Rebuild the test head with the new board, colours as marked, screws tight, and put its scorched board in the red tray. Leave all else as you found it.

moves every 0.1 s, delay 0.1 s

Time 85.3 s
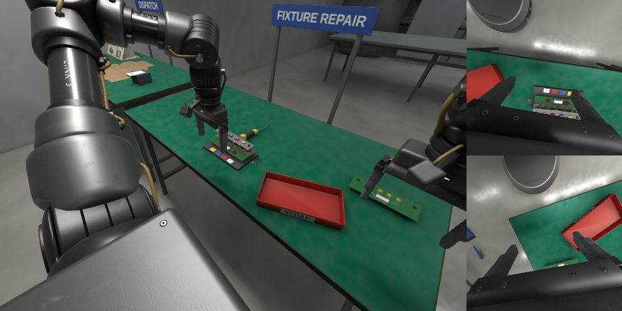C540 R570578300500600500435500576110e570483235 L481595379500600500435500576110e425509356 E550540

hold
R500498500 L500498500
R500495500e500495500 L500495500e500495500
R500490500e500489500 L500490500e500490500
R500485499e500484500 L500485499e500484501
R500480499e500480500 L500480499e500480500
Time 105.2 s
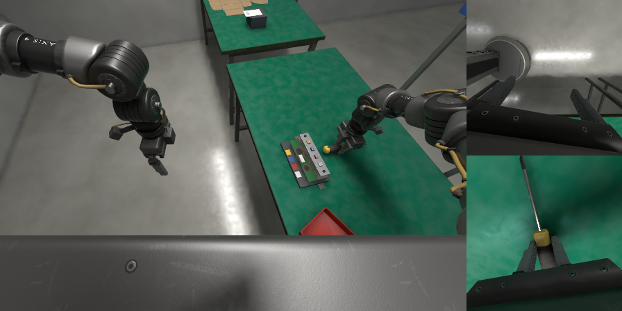C560 R613686364500600500517500401030e611578314 L447634325500600500500500600110e391544323 E500560

R462457486500501504500e523467492
R453456483500501505500e518469494 L501499499500500499495
R448456481499502505500 L506497500500500495500e496494497
R447457481499502506500 L515495500500500489483e487493493
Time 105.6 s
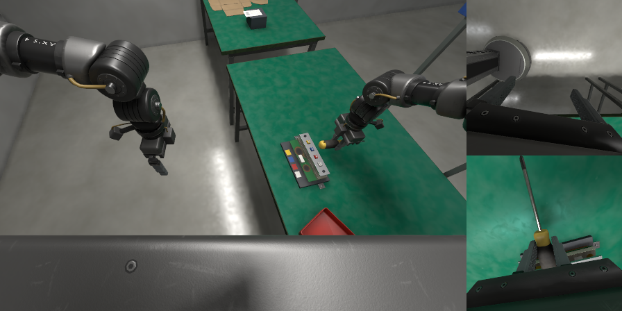C560 R599670359496600501515501401030e621565311 L447634326500600500500500600110e391544323 E500560

R445460481499501506500 L529490500500500479500e474501486
R444464479499501506500 L540485498500500471488e464515480
R441469479499502507500 L546481499500500467500e461524479
R438474478499503510500 L547479500500500465488e466531478
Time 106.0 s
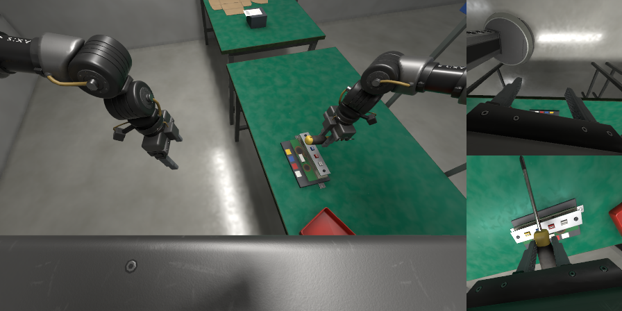C560 R577652351488599501513502401030e623557311 L458629325526597500500500600081e382543319 E500560

R436479477498503511500 L546479501500500465500e471534478
R434484476498503511500 L543480500500500467493
R433485477498503511500 L536481501500500472500
R434486477498504511500 L527485501501500478500
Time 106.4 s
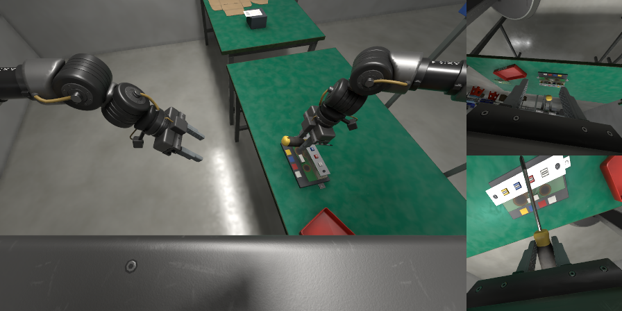C560 R551644342475597500509502400030e619557314 L477622325567574499500501600062e371557311 E500560

R435486476498503511500e478506514 L518490500501500484500
R436485477499503511500 L511493500500500490500
R443486479499503509500 L505496500500500495500
R451488482499503508500 L503498500500500498497
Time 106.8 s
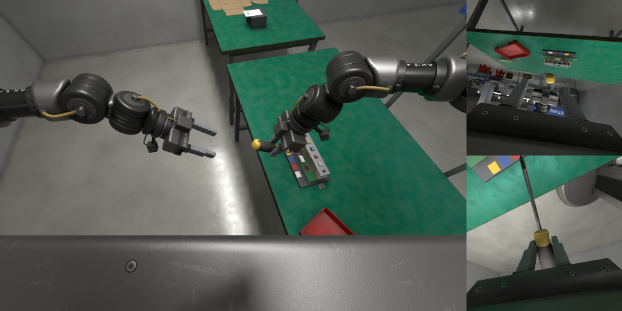C560 R525638332461592500504501400030e610559319 L485617325582557500500500600062e369565307 E500560

R461491486499502507500 L501500500500500500497
R470493489499501506500 L500500499500500500497
R480495493 L500500499
R488497496500500502500
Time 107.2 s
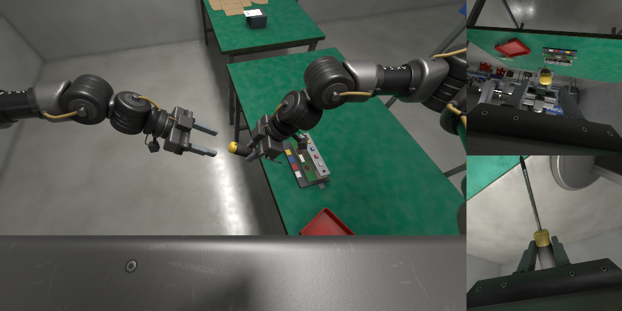C560 R507634326452588500500500400030e601563323 L486617325583556500500500600059e369566307 E500560

R495498498
hold
hold
hold
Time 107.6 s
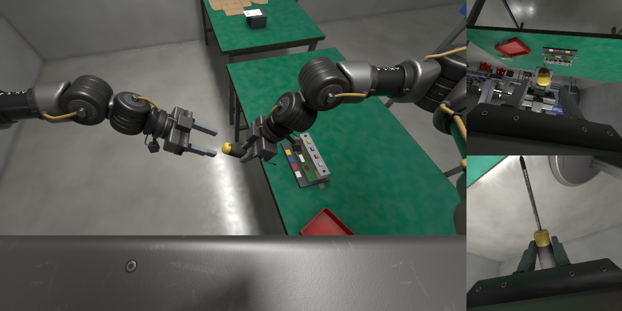C560 R504633325450587500500500400030e599563324 L485617325583555500500500600059e369566307 E500560

R500500500
L500500500 B502500497
B506500489
B512500476
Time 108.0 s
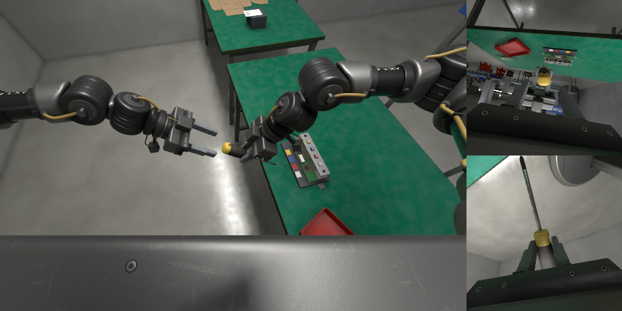C560 R504633325450587500500500400030e599563325 L485617325583555500500500600059e369566307 E500560

B519499462
L503501502 B526499449
R503501502 B532498440
R502500501500501501500 B536498432
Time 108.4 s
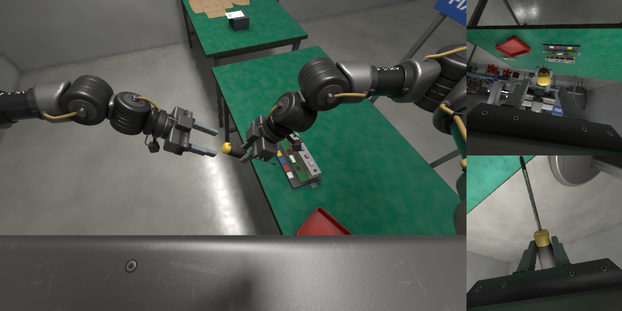C560 R504633325450587500500500400030e600563325 L486617326583555500500500600059e369566308 E500560

L501500501 B539497425
B541497422
B543497419
R502500500 B543496420
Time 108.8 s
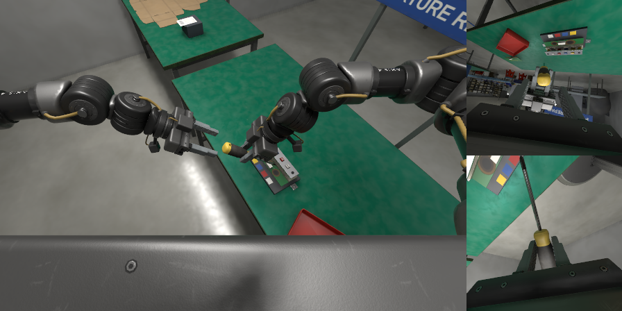C560 R504633325450587501499500400030e600564324 L486617325583555500500500600059e370566307 E500560

B542496420
B539497427
B536497435
B532498442
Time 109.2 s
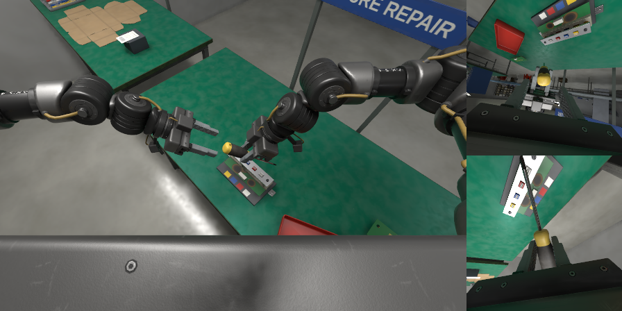C560 R504633325450586500499500400030e600564323 L486617325583555500501500600059e369566306 E500560

R499499498500500499500 B526498452
B520498463
B514499475
L499499498 B507499489
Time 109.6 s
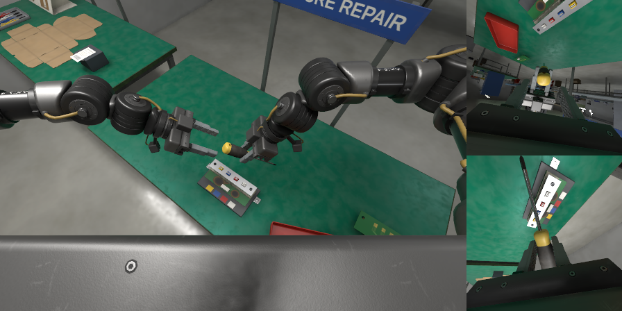C560 R504633325450587500499500400030e599563324 L486617325583556500501500600059e369566307 E500560

R498498498 L498499498
hold
hold
hold
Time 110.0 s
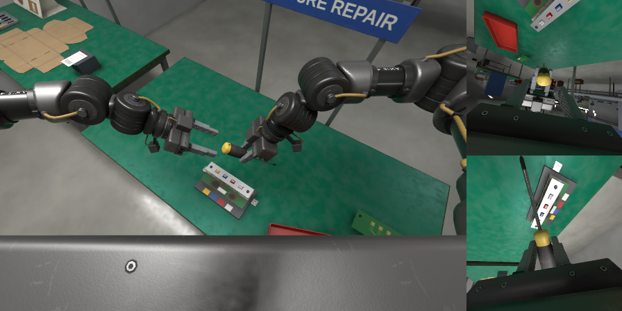C560 R504633325450587500499500400030e599563324 L486617326583555500500500600059e369566307 E500560

hold
L509506500500500500497
L516511499
L524516498500500499500
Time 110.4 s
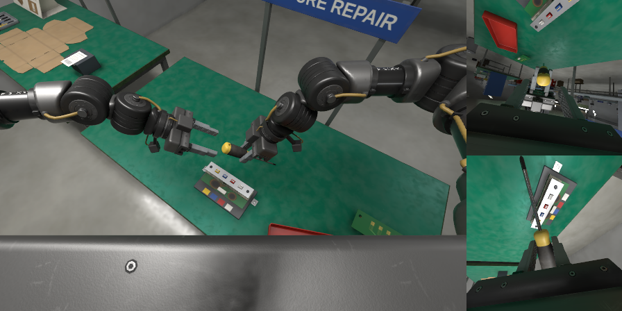C560 R504633325450587500499500400030e599563324 L487618325583555500500500600056e370567307 E500560

L528518500
L528518499
L523515500
L516510500
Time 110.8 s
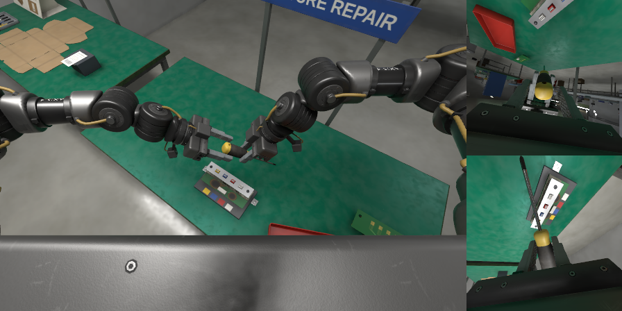C560 R504633325450587500499500400030e599563324 L497625325584555499501500600056e379574313 E500560

L509506499
hold
L501501500
hold
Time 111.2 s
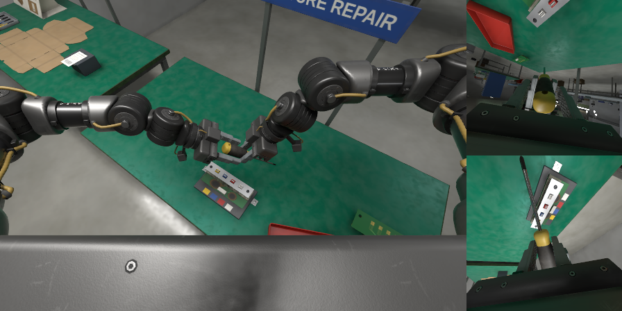C560 R504633325450587500499500400030e599563324 L502628325584555500501500600056e383577315 E500560

L501500500500500500460
L500500500500500500460
L500500500500500500460
L500500500500500500462
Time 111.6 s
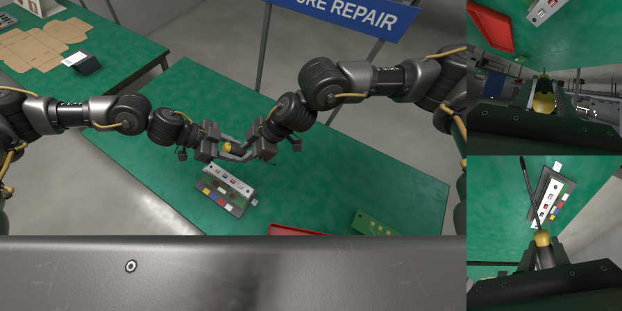C560 R504633325450587500499500400030e599563324 L502628325584555500501500600038e383578315 E500560

hold
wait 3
R500500499500500500525
hold
hold
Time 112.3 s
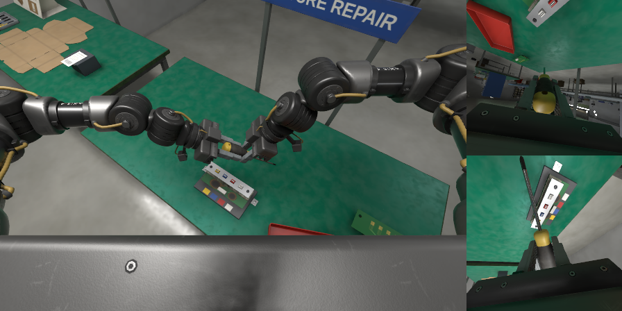C560 R504633325450587501499500400030e599563324 L502628325584555499501500600033e383578315 E500560

L500499500
hold
hold
R502496500
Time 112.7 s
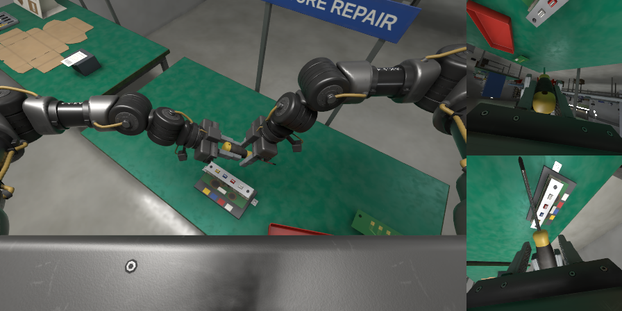C560 R504633325450587500499500400055e599563324 L502628325584555500500500600033e383577315 E500560

R505490500
R512481500 L499500500503503501500
R521472500 L498500500509508502500
R532477499500500497500 L496499501519517505500e504483508
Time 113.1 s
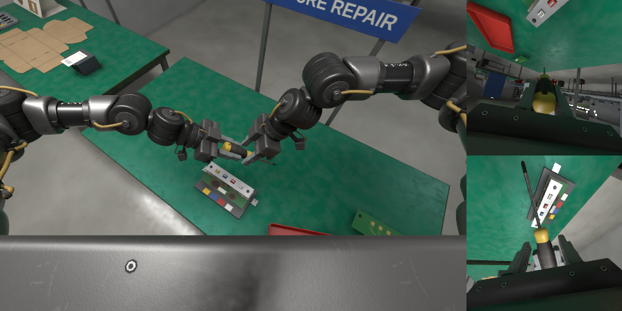C560 R506629325450587501499500400055e602560324 L502628325583555499502499600033e384577315 E500560

R541493497500500493500 L494499501529526507500e509472513
R548509496500500489500 L492499503536534509500e512467515
R551519496500499487500 L490500504539536510500
R552523497500499486500 L490500505540537511500
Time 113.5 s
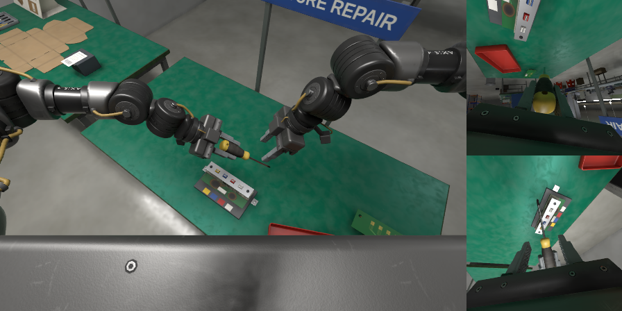C560 R522625324458591501499501400055e611553319 L500628326577564494536465586033e386568320 E500560

R553524496500500486500 L490500505541537511500
R553523496500500487500e516500488 L490499504538538510500e509484507
R554524495499500487500e516500488 L490498504535542509500e515470509
R552522496500500487500e514500489 L490499505531545509500e518465509
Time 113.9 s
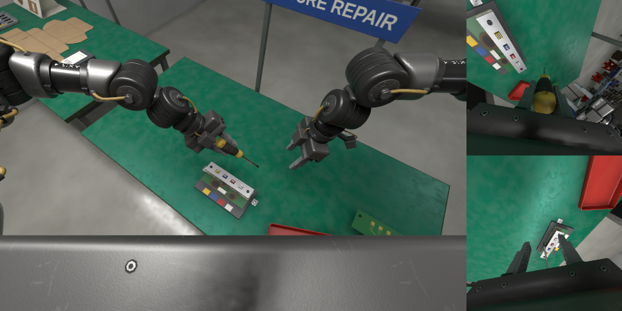C560 R544634322476597501500500400055e619553314 L495628328563577497575439526033e392557324 E500560

R549521496500500487500e510495492 L490498506528547509500e522465508
R543519496500500489500e509495495 L488500504526548510500e521470507
R534514498500500491500 L488497505526547510500
R525510498500500493500 L488498505526548510500
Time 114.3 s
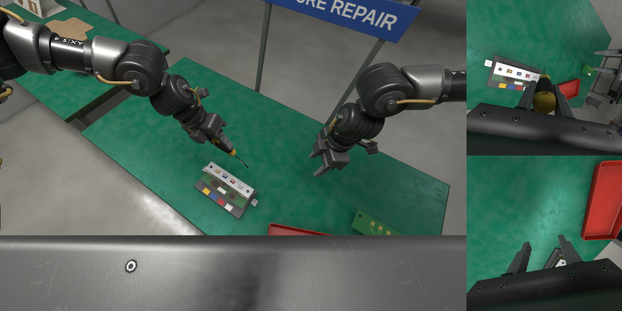C560 R564643321493600500500500400055e624553310 L491628330549587494574455451033e399544327 E500560

R516507498500500496500 L488498506526548511500
R509503499500500498500 L488498506523549510500
L490497504516552509500e524474500
R500500500500500499500 L490498503511554510500
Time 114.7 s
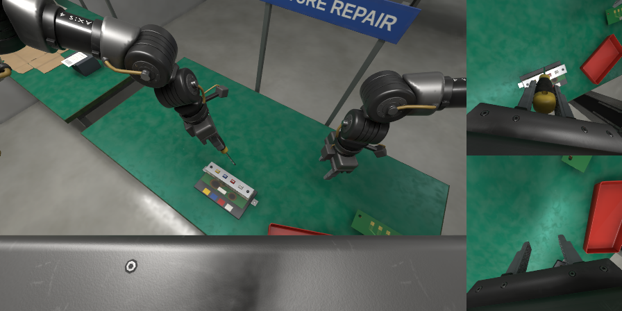C560 R572647320499600500500500400055e626554308 L486627333533595499525490404033e409533328 E500560

L490498504509554510500
L490498504509554510500
L490498504508551510500
L491497504508546509500
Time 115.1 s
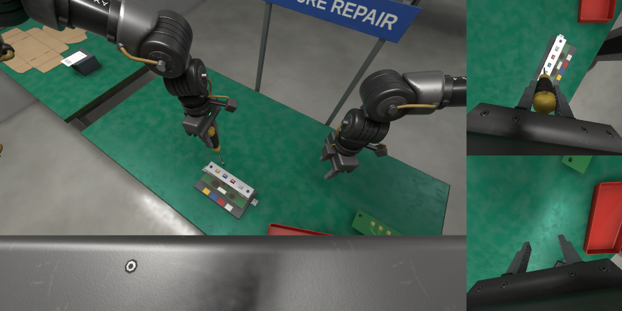C560 R572646320500600500500500400055e626553308 L482626334515599494451502413033e420523328 E500560

L492497504507538508500e524483496
L494498503505528506500e518486496
L496499502503519503500e511491497
L497500501501510502500e505496499
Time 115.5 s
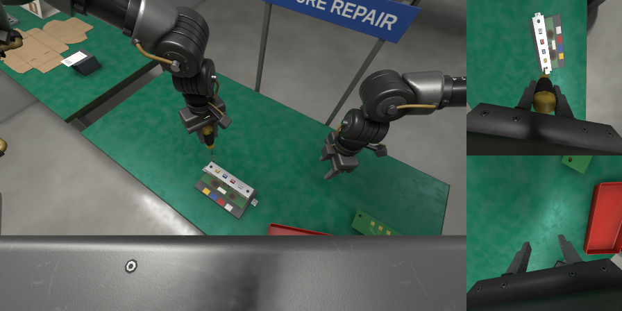C560 R572647320500600500500500400055e626554308 L479625336502600499412501452033e430517327 E500560

L499499501501504501500
hold
hold
hold
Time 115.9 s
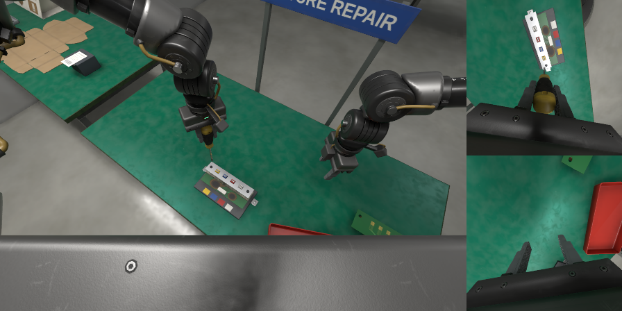C560 R572647320500600500500500400055e626554308 L478626336500600500408500460033e431516326 E500560

hold
L499500500
L499500499
L499500499
hold
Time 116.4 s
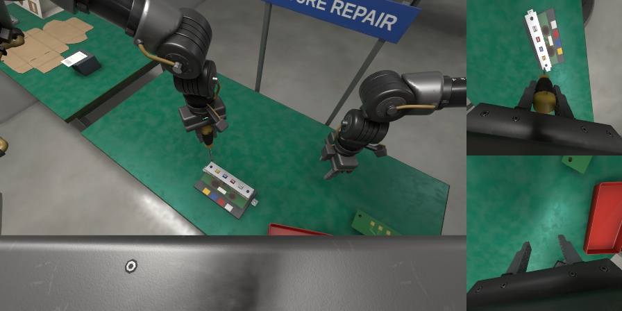C560 R572647320500600500500500400055e626554308 L478626336500600500408500460033e431516326 E500560

hold
L496502499500497500500
L493505497500493500500
L494510498499491500500
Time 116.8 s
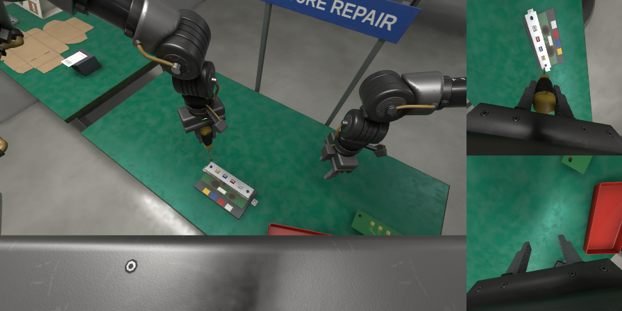C560 R572647320500600500500500400055e626554308 L477626336500600500410500457033e430516326 E500560

L497513499499491500500
L500514500500491500500
L501513500501491500500
L500511499500491500500
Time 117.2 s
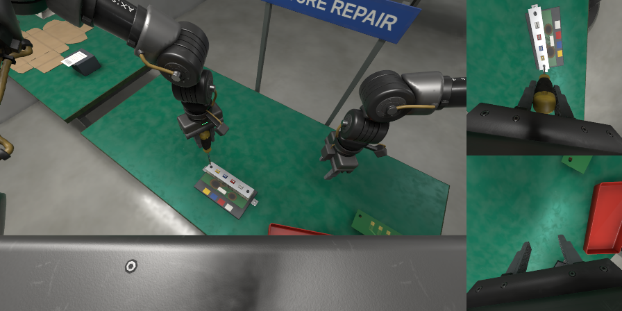C560 R572647320500600500500500400055e626554308 L476631335500600500416500446033e430520328 E500560

L500509499500491500500
L500508500500491500500
L500507500500488500500
L500504500500473499500
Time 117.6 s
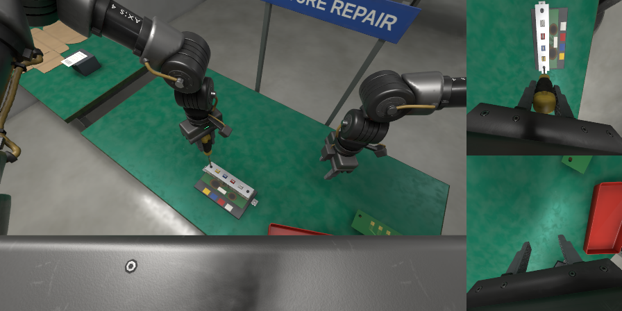C560 R572647320500600500500500400055e626554308 L476635335500600500424500435033e430525329 E500560

L500502499500455500500
L500500499500445500500e494508502
L499500500500442499500
L499500500500442499500
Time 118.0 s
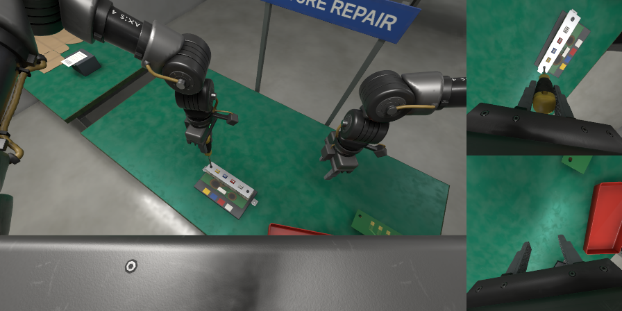C560 R572647320500600500500500400055e626554308 L476636335500600500477500403033e428528330 E500560

L500500500499442500500
L500500499499442500500e497508501
L500500499500446500500
L499501499500466500500
